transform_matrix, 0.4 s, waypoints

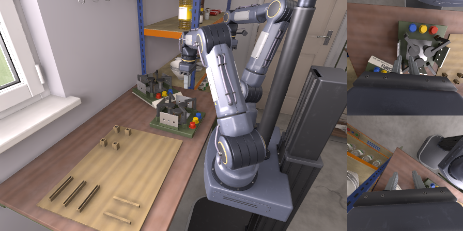R 191 -485 1113, 0 0 -100, -58 82 0, 40. L 343 -228 1044, 0 0 -100, 9 100 0, 19. Base. Camera 112 713 1482, 26 -80 -54, -95 -31 2
right matrix: -0.817 -0.577 -0.001 0.191 -0.577 0.817 0.004 -0.485 -0.001 0.004 -1.000 1.113; gripper: 0.040
left matrix: -0.996 0.093 0.004 0.343 0.093 0.996 -0.004 -0.228 -0.005 -0.004 -1.000 1.044; gripper: 0.019
base: 0.000 0.000 0.000

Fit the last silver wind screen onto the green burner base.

right matrix: -0.817 -0.577 -0.001 0.191 -0.577 0.817 0.003 -0.484 -0.001 0.003 -1.000 1.113
left matrix: -0.996 0.092 0.003 0.317 0.092 0.996 0.000 -0.144 -0.003 0.000 -1.000 1.080; gripper: 0.079
